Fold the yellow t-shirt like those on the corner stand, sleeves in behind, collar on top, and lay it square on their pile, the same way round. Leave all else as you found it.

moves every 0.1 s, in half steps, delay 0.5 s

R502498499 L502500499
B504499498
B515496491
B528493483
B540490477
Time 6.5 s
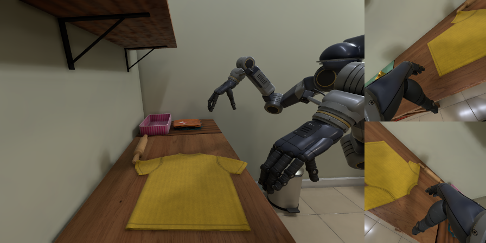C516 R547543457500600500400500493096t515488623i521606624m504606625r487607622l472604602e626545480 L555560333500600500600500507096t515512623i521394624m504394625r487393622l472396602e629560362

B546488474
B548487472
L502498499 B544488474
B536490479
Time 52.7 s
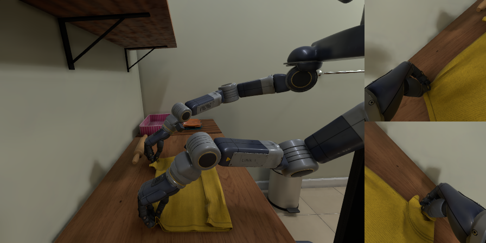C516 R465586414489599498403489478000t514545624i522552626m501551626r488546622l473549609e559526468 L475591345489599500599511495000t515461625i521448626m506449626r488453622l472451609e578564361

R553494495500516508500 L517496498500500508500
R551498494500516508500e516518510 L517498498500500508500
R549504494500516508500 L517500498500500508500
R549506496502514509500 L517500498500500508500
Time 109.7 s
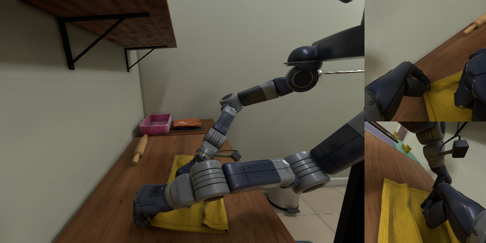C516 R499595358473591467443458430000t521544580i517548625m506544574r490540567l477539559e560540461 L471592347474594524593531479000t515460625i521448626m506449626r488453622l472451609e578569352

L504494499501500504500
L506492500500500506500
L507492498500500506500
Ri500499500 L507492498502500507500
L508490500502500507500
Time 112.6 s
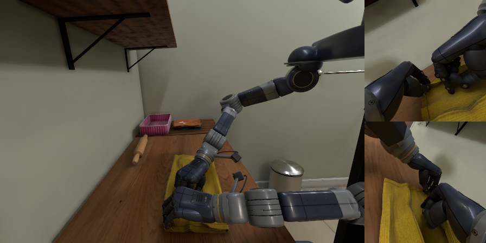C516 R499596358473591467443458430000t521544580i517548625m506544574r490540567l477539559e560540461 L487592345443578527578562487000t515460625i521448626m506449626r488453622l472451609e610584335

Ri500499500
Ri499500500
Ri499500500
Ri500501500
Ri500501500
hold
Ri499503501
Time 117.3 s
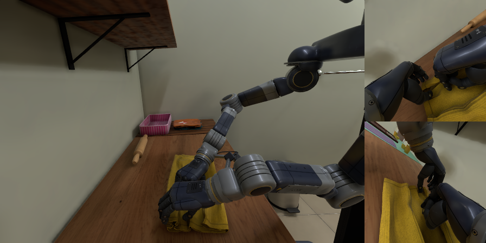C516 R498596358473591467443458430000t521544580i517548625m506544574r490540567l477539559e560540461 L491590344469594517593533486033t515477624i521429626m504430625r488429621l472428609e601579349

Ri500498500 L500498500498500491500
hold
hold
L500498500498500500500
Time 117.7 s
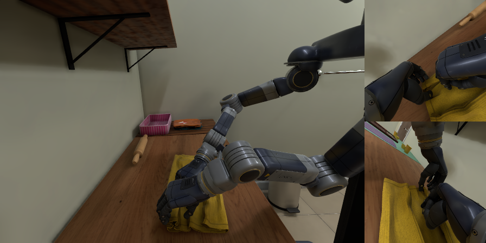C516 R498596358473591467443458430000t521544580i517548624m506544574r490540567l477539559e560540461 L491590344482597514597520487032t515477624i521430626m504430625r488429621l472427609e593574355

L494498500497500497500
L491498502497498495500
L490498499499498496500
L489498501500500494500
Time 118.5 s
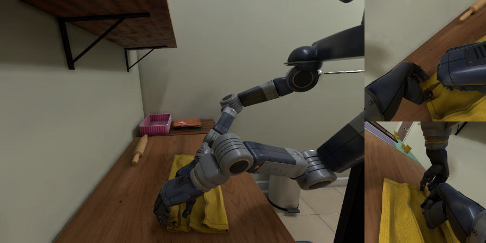C516 R498596358473591467443458430000t521544580i517547624m506544574r490540567l477539559e560540461 L490589344490599511598511487032t515477624i521430626m504430625r488429621l472427609e587571357

Ri500497499 L492498500498498493500
Ri501496498 L494500500496498493500
Ri501494498 L493498502496498491500
Ri501494498 L496500501496498491500
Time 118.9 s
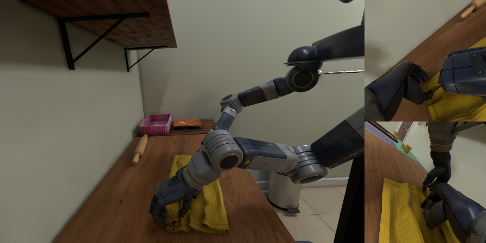C516 R498596358473591467443458430000t521544580i517548624m506544574r490540567l477539559e560540461 L487589345496600508599505488032t515477624i521430626m504430625r488429621l472427609e583568359

Ri501494498 L496500501498500491500
Ri501494497 L498504501498500491500
L498506500498500491500
L498508500499500489500
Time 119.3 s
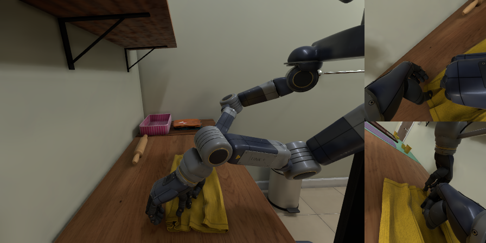C516 R498596358473591467443458430000t521544580i518546623m506544574r490540567l477539559e560540461 L485590345502600506599499489032t515477624i521430626m504430625r488429621l472427609e579565360

L498508500499500489500
L500504500500500492500
L504502501500500492500
L515498500
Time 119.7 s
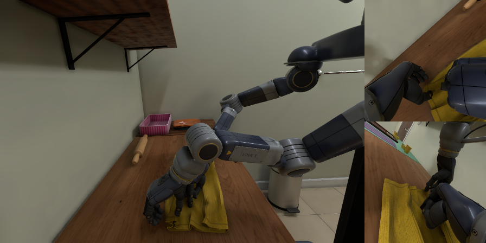C516 R498596358473591467443458430000t521544580i519541621m506544574r490540567l477539559e560540461 L484590345509600504599492490032t515477624i521430626m504430625r488429621l472427609e575562361

L525496498
L532492498
Ri500498499 L532490498
L526488496
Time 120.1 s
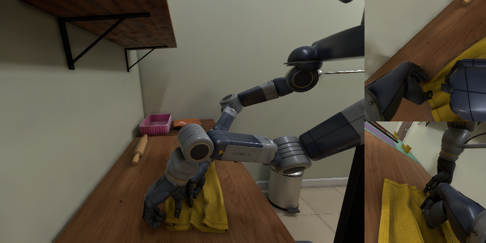C516 R498596358473591467443458430000t521544580i519540621m506544574r490540567l477539559e560540461 L484592345516599504598484490032t515477624i521430626m504430625r488429621l472427609e572560360

L523488498
L523490498
Ri500497499 L525494498e513504507
L523498498
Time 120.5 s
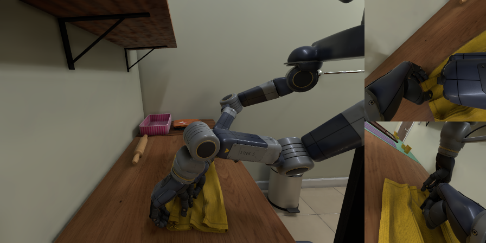C516 R498596358473591467443458430000t521544580i519540621m506544574r490540567l477539559e560540461 L489591345518598504598483490032t515477624i521430626m504430625r488429621l472427609e574561361

L523500498
Ri500498499 L523502498
L521502497
Ri500499499 L519502499
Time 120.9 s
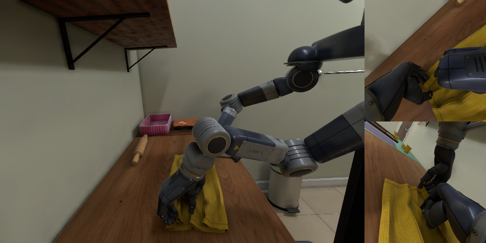C516 R498596358474591467443458430000t521544580i519540621m506544574r490540567l477539559e560540461 L494589345518598504598483490032t515477624i521430626m504430625r488429621l472427609e577563361

L517502498
Ri500501500 L515504500
L513504499
L509504498
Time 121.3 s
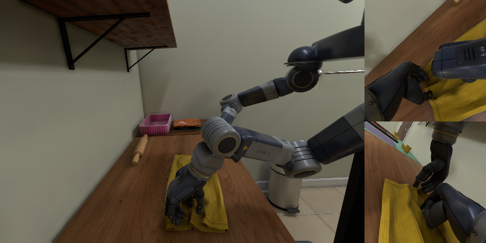C516 R498596358473591467443458430000t521544580i519539621m506544574r490540567l477539559e560540461 L499589344518598504598483490032t515477624i521430626m504430625r488429621l472427609e580565362

hold
Ri500499500
hold
R502500499
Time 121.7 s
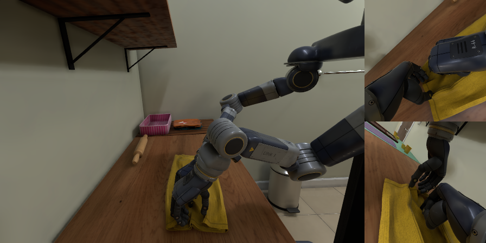C516 R498596358473591467443458430000t521544580i519540621m506544574r490540567l477539559e560540461 L502590344518598504598483490032t515477624i521430626m504430625r488429621l472427609e583567361

R502496499i500499499 L502492500500504502500
R502492500502498500500 L504488501497508503500
R502486500502498499500 L504484499497510505500
R504484499i499506503 L505482497499512506500
R504482499i498508504 L505482497499514506500
R504482499502498499500i499507503 L504484499497514505500
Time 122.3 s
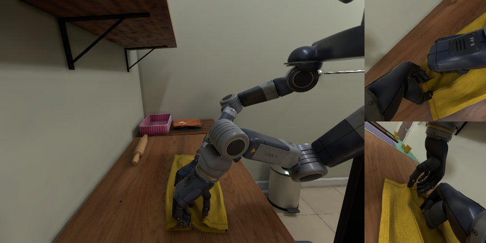C516 R499596358474591467443458430000t521544580i519540621m506544574r490540567l477539559e560540461 L503590344518598504598483490032t515477624i521430626m504430625r488429621l472427609e584567361

R502482500 L506488500497516505500
R502482500502498499500i500501500 L507494498499520506500
R502484500502498499500i500501501 L507496496501524504500
R502484499502498499500 L507498496501528502500e489496495
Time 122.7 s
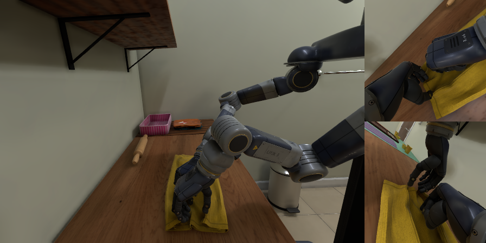C516 R499593358474591468443459429000t521544580i519541621m506544574r490540567l477539559e558536461 L503587344515599501597486483032t515477624i521430626m504430625r488429621l472427609e584568361

R503486497503496497500 L507500496503532503500
R503488497505492497500 L509500498504534501500
R500490498509488496500 L510500494502532500500
R501492496512486495500 L510498494501532502500
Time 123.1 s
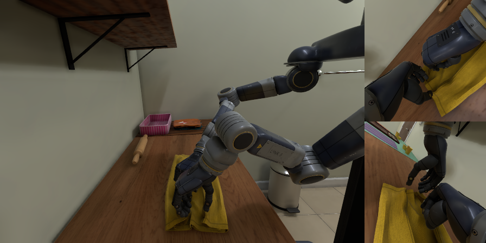C516 R499590358476592469444461427000t521544580i518547624m506544574r490540567l477539559e556530462 L504585343510599497595489471032t515477624i521430626m504430625r488429621l472427609e584568359

R497490497512486495500 L510500494503534503500
R492486498511486497500e492370376 L512500495504534501500
R488482497511486497500e503422408 L512498495504534501500
R494488499512484495500e503468449 L511498497501534502500
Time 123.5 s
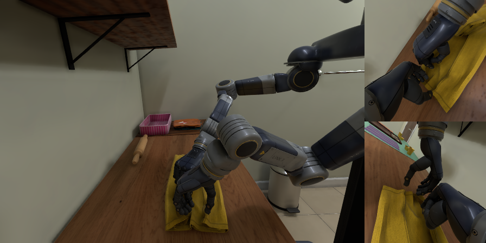C516 R499587358479593471445464425000t521544580i518548625m506544574r490540567l477539559e553520460 L505585343508600497586492449032t515477624i521430626m504430625r488429621l472427609e582568357

R494494499512484493500e499494473 L511498497501534502500
R492494498512486493500e497502479 L512498495502532500500
R490494498512488495500e497506481 L512498495504532501500
R490494498511488497500e497508481 L508498494503530503500e486504474
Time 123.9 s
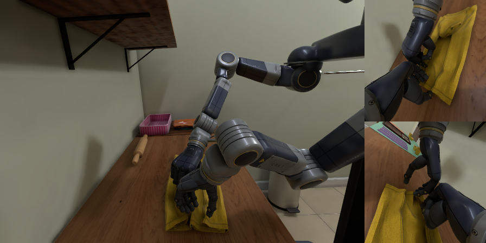C516 R498586358484596476452471417000t521544580i518548625m506544574r490540567l477539559e548491439 L507585342506600497572494431032t515477624i521430626m504430625r488429621l472427609e578568354

R492496498509490496500e496510484 L499490487499520506500e494524434
R497498497505492497500 L500494492499512504500e507540399
R499498496502494499500 L514506502503512497500e515536407
R496498499504496499500e498508493 L517510504503512495500e508516451
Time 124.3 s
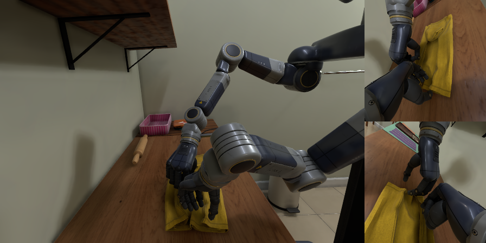C516 R496583357491598484463481409000t521544580i518548625m506544574r490540567l477539559e548486431 L509585341503600497550496413032t515477624i521430626m504430625r488429621l472427609e574567351

R496498501504496499500e498510493 L512502503502512499500e500502484
R494498499505494497500e497512489 L508498502501516502500e497502472
R492496498507490496500 L509498498501520502500e497504448
R491496496509488498500 L510500492502522500500e496502441
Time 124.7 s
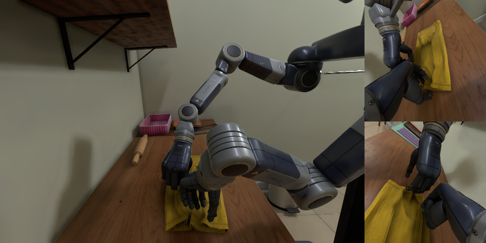C516 R494582357495599489470488405000t521544580i518548625m506544574r490540567l477539559e548487428 L509583339500600497535497406032t515477624i521430626m504430625r488429621l472427609e573572338

R491498496507490498500 L510500492502522500500e497498448
R493498496507492498500e495524488 L509498496501520502500e497496456
R494498499507492498500e494524490 L509498498502516500500e497496464
R498498500 L506498500502510500500e497498479
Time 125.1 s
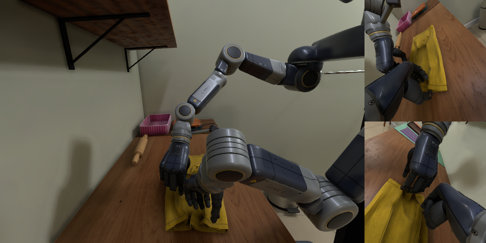C516 R493582356497600493473492404000t521544580i518548625m506544574r490540567l477539559e547489426 L512584339501600498524498403032t515477624i521430626m504430625r488429621l472427609e575574329

hold
hold
hold
hold
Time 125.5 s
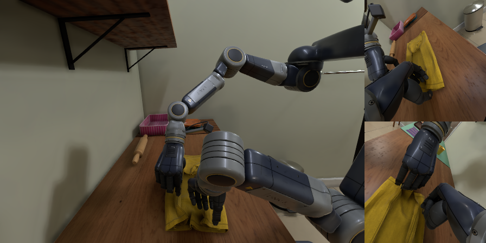C516 R491582355499600498480498402000t521544580i518548625m506544574r490540567l477539559e547492422 L513585338500600499508499400032t515477624i521430626m504430625r488429621l472427609e574575318

hold
R501498502
L503498503
hold
R503500503
